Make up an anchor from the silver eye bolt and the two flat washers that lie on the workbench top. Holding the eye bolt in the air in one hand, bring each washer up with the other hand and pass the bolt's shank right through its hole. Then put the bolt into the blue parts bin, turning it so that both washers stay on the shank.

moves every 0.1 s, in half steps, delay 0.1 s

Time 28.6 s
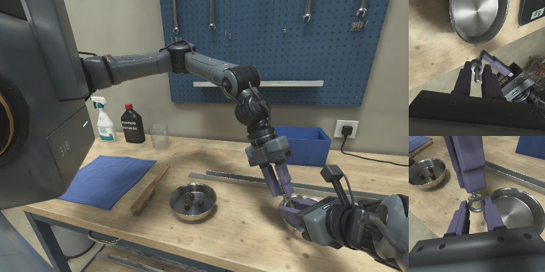C523 R549589338472551581592490538031e517518230 L547582341529585456567450446023e483503429

hold
L500500500
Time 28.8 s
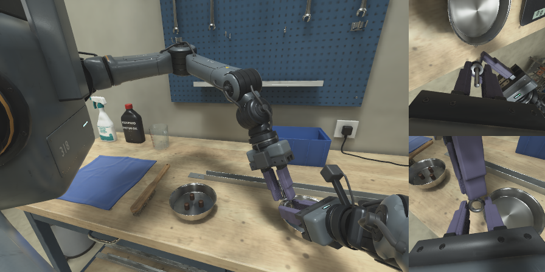C523 R549589338472551581592490538031e517518230 L547583340529585456567450446023e484504428

hold
hold
hold
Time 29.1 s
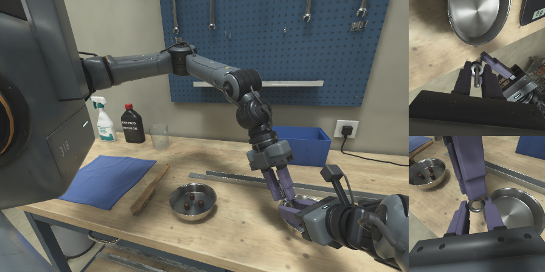C523 R549589338472551581592490538031e517518230 L547584340529585456567450446023e484504428

L500500500500500500517
hold
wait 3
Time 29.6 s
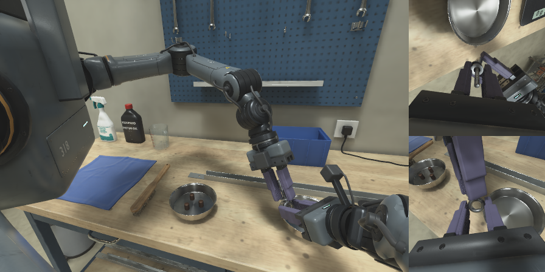C523 R549589338472551581592490538031e517518230 L547584340529585456567450446023e484504428

hold
hold
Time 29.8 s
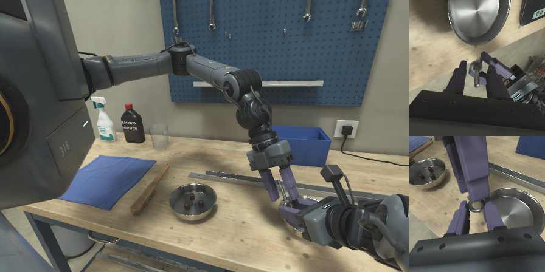C523 R549589338472551581592490538031e517518230 L547584340529585456567450446040e484504428

hold
L498492505
L493478511
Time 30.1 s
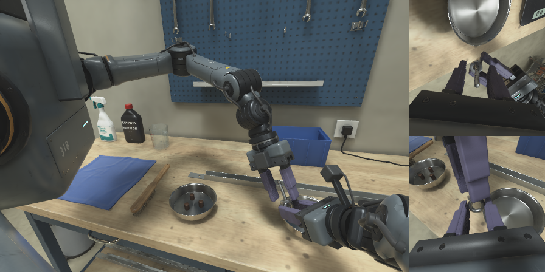C523 R549589338472551581592490538031e517518230 L547584340529585456567450446040e484504428

L488460521
L483446529
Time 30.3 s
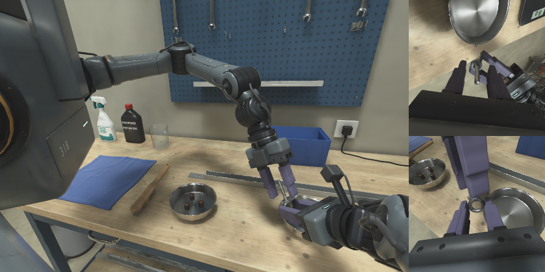C523 R549589338472551581592490538031e517518230 L546581341529585456567449446040e483503429

L475442532501500502500
L466448529e473462531
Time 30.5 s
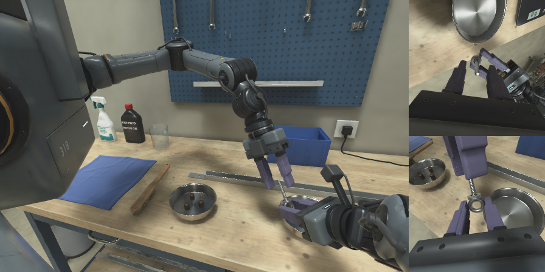C523 R549589338472551581592490538031e517518230 L545575344529585456567449446040e480500433

L466460523
L469480515499502503500
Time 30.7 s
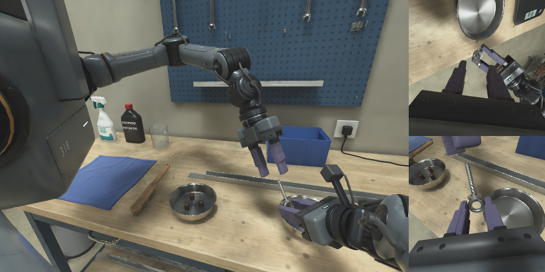C523 R549589338472551581592490538031e517518230 L541569348528585457568450446040e477496437

L479492507
hold
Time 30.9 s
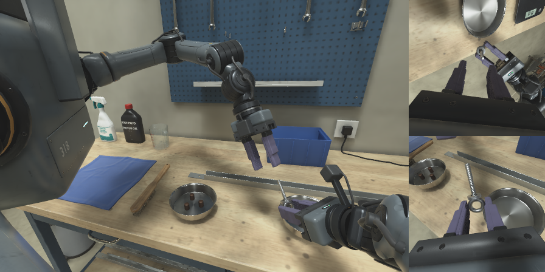C523 R549589338472551581592490538031e517518230 L537567349528585456568450446040e475494439

hold
hold
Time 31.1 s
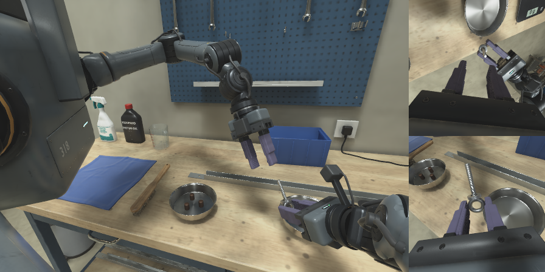C523 R549589338472551581592490538031e517518230 L536566350527585456568450446040e474494440

B501501503
B504505513
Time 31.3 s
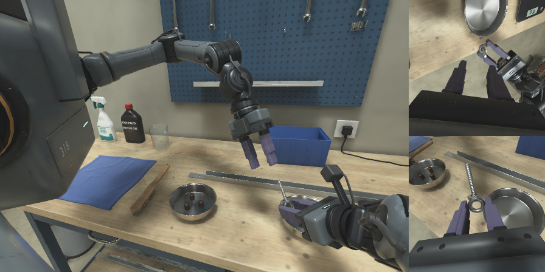C523 R549589338472551581592490538031e517518230 L536566350527586456568450446040e474494440

B509510528
B514515542
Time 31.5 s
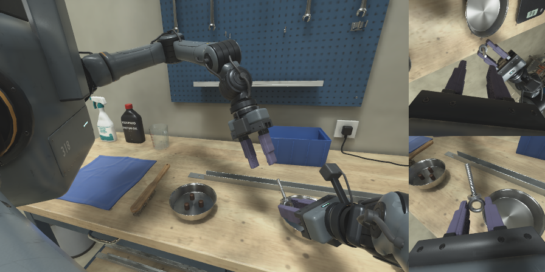C523 R549589340471551581591490540031e519518233 L536566352528585456569450447040e473494442

B518519553
B520523562
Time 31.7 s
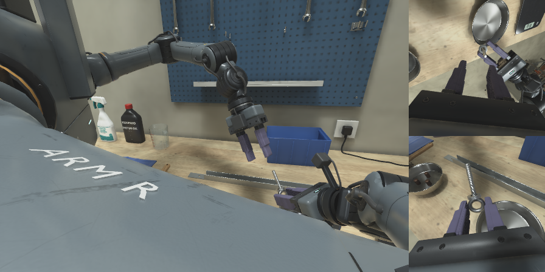C523 R550589353466551579589490545031e527518244 L536566364531586458572450451040e468494449

B521525568
B522526571
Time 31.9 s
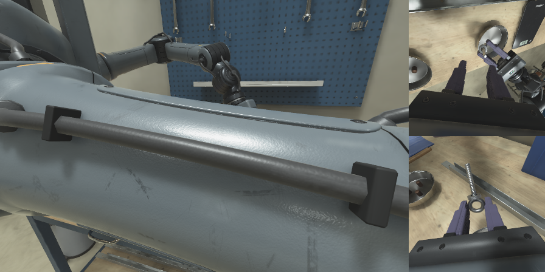C523 R550589372458551575584490554031e537518261 L536566381535585461576450458040e459494460

B522526570
B521524566
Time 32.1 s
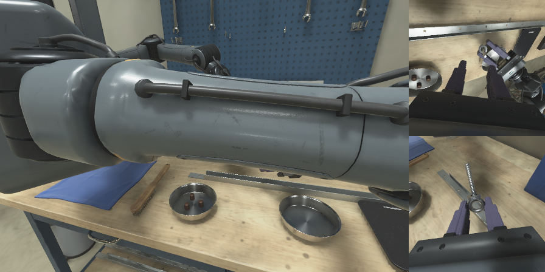C523 R547589394450551570577490563031e547518282 L532566402539585465580450467040e447494471

B519521559
B516518550
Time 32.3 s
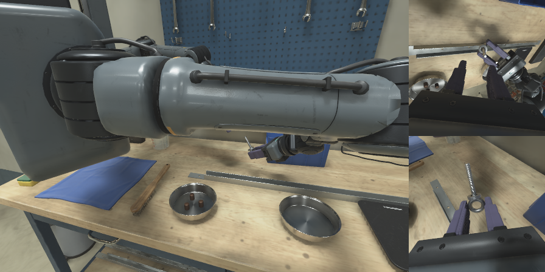C523 R543589414443551564570490570031e555518303 L527566420542585470583450476040e435494480

B512514538
B508509525
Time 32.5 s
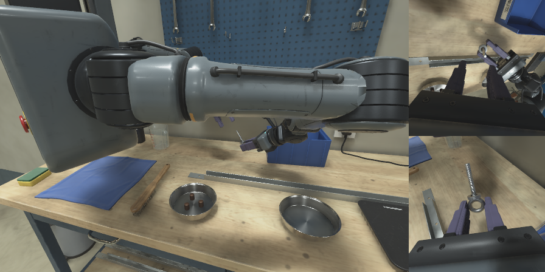C523 R538589430438551559564490576031e559518319 L521566434544585473585450482040e425494486

B503503511
hold
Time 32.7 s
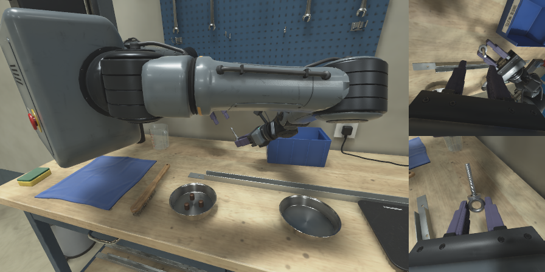C523 R534589438435551557561490579031e560518328 L518566441545586475586450486040e419494489

hold
hold
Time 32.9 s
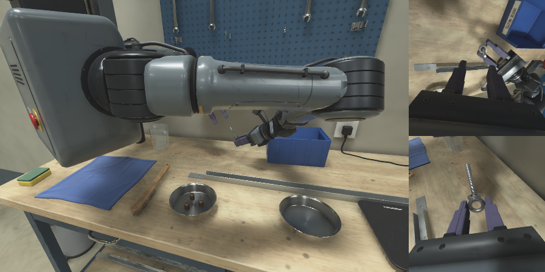C523 R534589437435551557561490579031e560518328 L518566441546585475586450486040e419494489

hold
hold
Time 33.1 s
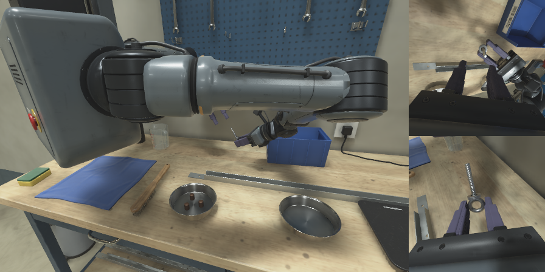C523 R535589437435551557561490579031e560518328 L518566441545586475586450486040e419494489

hold
R516488499499500494500
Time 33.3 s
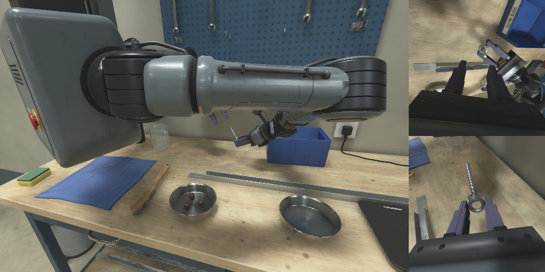C523 R534589437435551557561490579031e560518328 L518566441545586475586450486040e419494489

R536472500499498486500
R559456500496498479500
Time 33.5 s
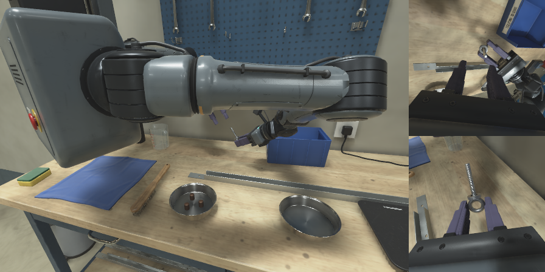C523 R536588437436552557561489579031e560517328 L518566441545586475586450486040e419494489

R573448501493498472500
R581444500493498468500
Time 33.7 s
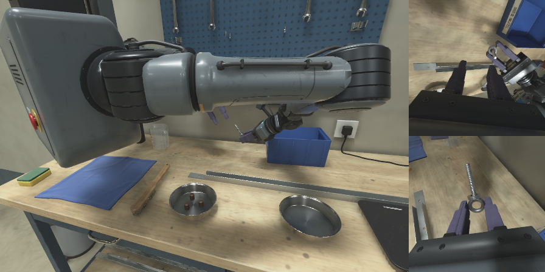C523 R542584437440558555559485579031e561513328 L518566441545586475586450486040e419494489

R585444501491496468500
R593454502490496468500
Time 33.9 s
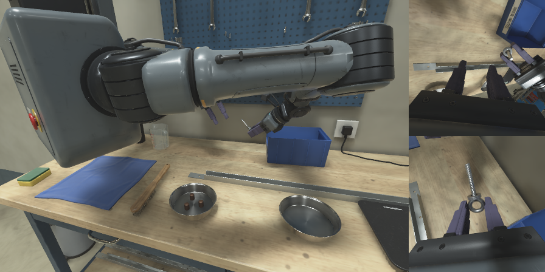C523 R551577437447566554556480580031e560506330 L518566441546586475586450486040e419494489

R597470503488494465500
R599490502486492467500
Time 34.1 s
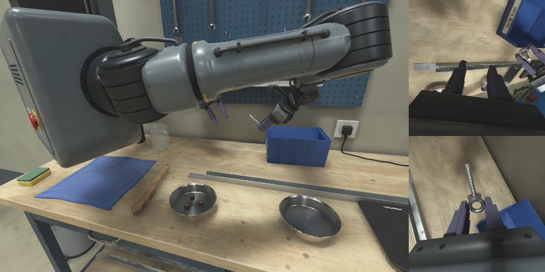C523 R561572437455574550552476582031e559499333 L518566441546585475586450486040e419494489

R599504503484492467500
R593512504483492469500
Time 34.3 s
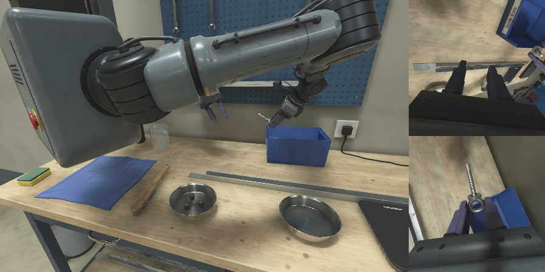C523 R572571437463581545547474585031e558494340 L518566441546586475586450486040e419494489

R585516503485492473500
R565514501489494480500
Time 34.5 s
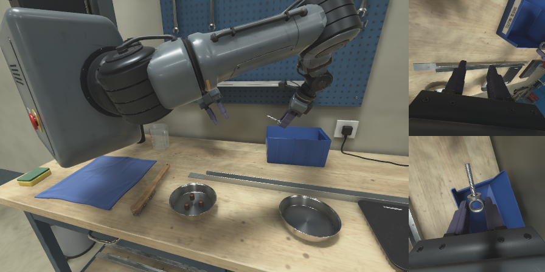C523 R583572438472588539541474588031e555491349 L518566441545586475586450486040e419494489

R542510501492496486500
R520506500495498493500
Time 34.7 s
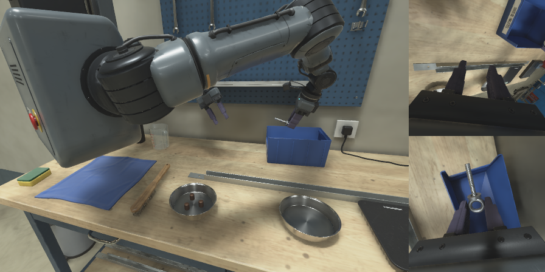C523 R590573438478591534536475590031e553491356 L518566441545586475586450486040e419494489

hold
R500502500500500498500
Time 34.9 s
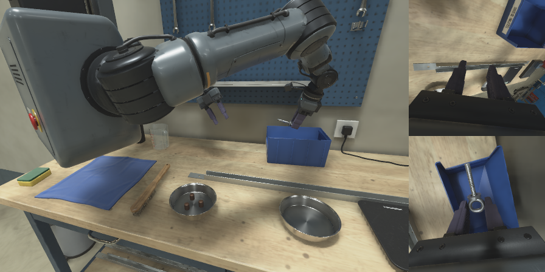C523 R593573438481593532535476591031e552491359 L518566441545586475586450486040e419494489

hold
hold
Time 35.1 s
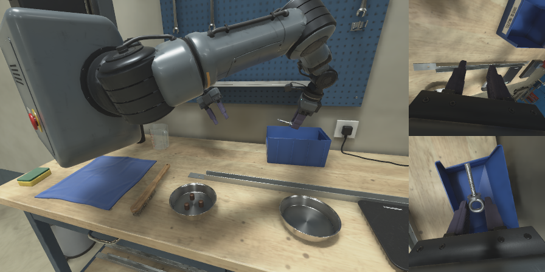C523 R593574438482593532535475591031e552491359 L518566441545586475586450486040e419494489

R501516506
R504536513498500498500
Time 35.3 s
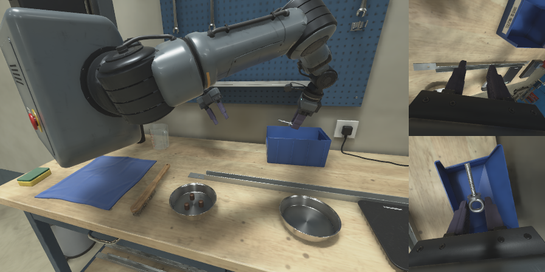C523 R593574438482593532535475590031e552491359 L518566441545586475586450486040e419494489

R506558521497502493500
R509572528498502489500
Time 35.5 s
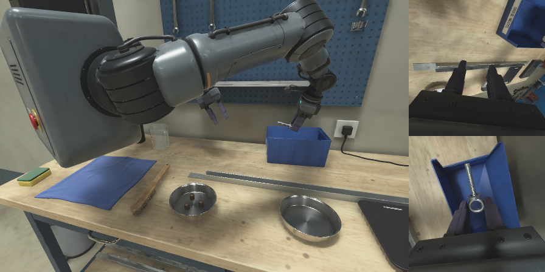C523 R593578439482593532535476591031e552494361 L518566441545586475586450486040e419494489

R511582530498502489500
R511584530496502489500
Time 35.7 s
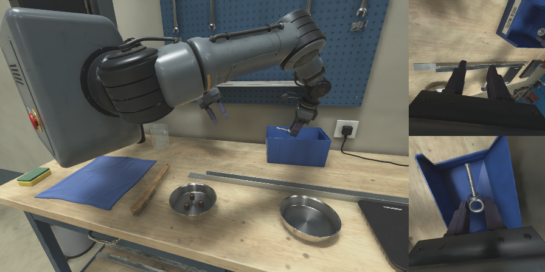C523 R594586443486594531534475591031e551499365 L518566441545586475586450486040e419494489

R509582528496502487500
R506574525498502487500
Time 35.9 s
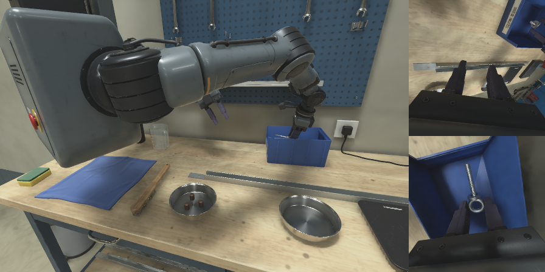C523 R596595446489595529534476591031e549506371 L518566441545586475586450486040e419494489

R505560517497502491500
R504544511499500494500
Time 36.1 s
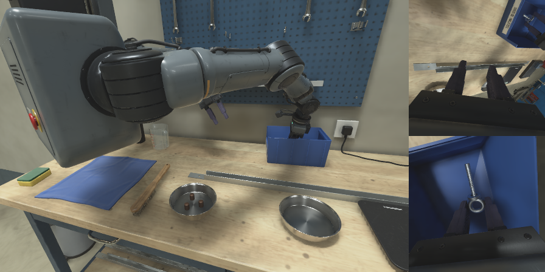C523 R596604449494596528533475591031e547512375 L518566441545586475586450486040e419494489

R504530509
R503520505
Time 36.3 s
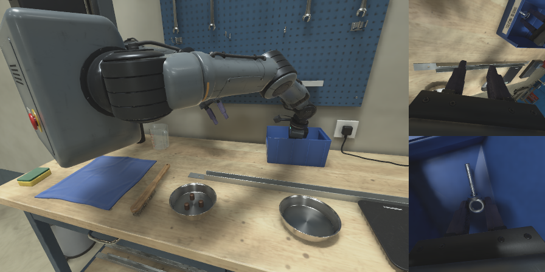C523 R596609450496596528533475591031e545516378 L518566441545586475586451486040e419494489

R502510502
hold
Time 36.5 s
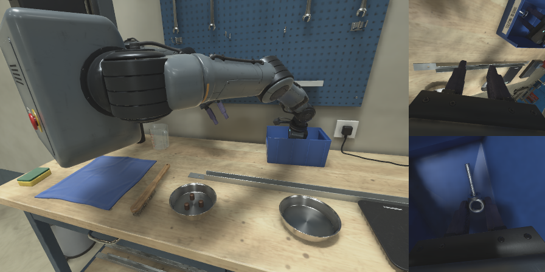C523 R597611451496596528533475591031e544519379 L518566441545586475586450486040e419494489

hold
hold
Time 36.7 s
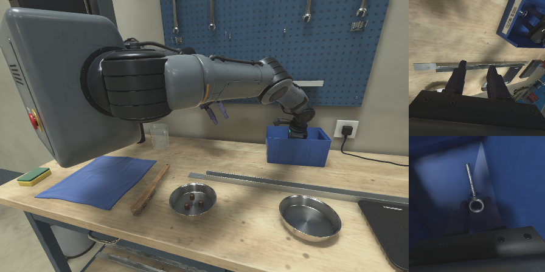C523 R597612451497596528533475591031e544519379 L518566441545586475586450486040e419494489

R500500500500500500512
hold
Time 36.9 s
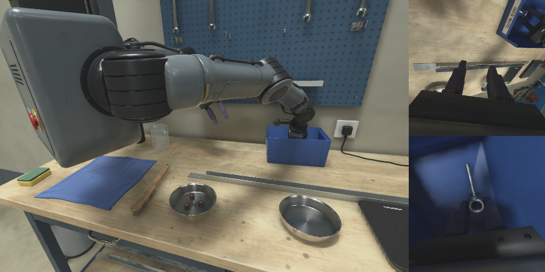C523 R597612451497596528533475591031e544519379 L518566441545586475586450486040e419494489

hold
hold
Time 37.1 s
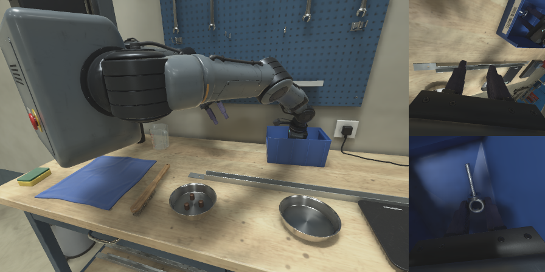C523 R597612451497596528533475591035e544519379 L518566441545586475586450486040e419494489

hold
hold
